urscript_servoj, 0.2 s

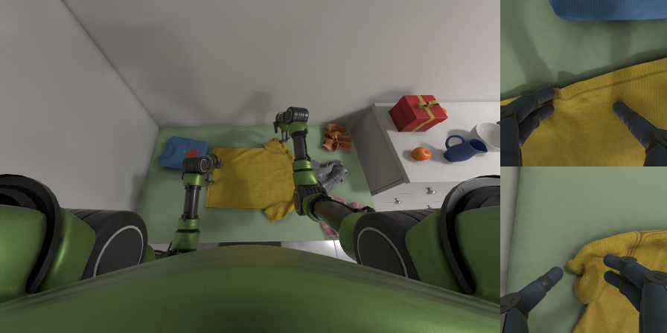R joints -3 19 85 15 -67 157, 647 -161 847, 0 0 -100, -90 -43 0, 50, tips 0 -34 145, 12 33 146, -12 33 147. L joints -2 -13 116 14 -65 158, 440 184 801, 0 0 -100, 92 -38 0, 72, tips 0 45 145, 12 -44 147, -12 -44 147. Torso joints 619. Base. Head 0 64. Camera 95 0 1603, 43 0 -90, 0 -100 0
servoj([-0.0595, 0.3398, 1.4902, 0.2630, -1.1755, 2.7373]) # right
rq_move(154) # right
set_thumb([0.000, -0.034, 0.145]) # right
set_index([0.012, 0.033, 0.146]) # right
set_middle([-0.012, 0.033, 0.147]) # right
servoj([-0.0322, -0.2305, 2.0213, 0.2521, -1.1398, 2.7562]) # left
rq_move(109) # left
set_thumb([0.000, 0.045, 0.145]) # left
set_index([0.012, -0.044, 0.147]) # left
set_middle([-0.012, -0.044, 0.147]) # left
set_torso([0.619])
set_base([0.000, 0.000, 0.0000])
set_head([0.0020, 1.1205])

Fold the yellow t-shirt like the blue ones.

rq_move(155) # right
set_middle([-0.012, 0.032, 0.147]) # right
servoj([-0.0319, -0.2240, 2.0567, 0.2481, -1.1790, 2.7668]) # left
rq_move(108) # left
set_thumb([0.000, 0.046, 0.146]) # left
set_middle([-0.012, -0.045, 0.147]) # left
set_base([0.000, 0.000, 0.0002])
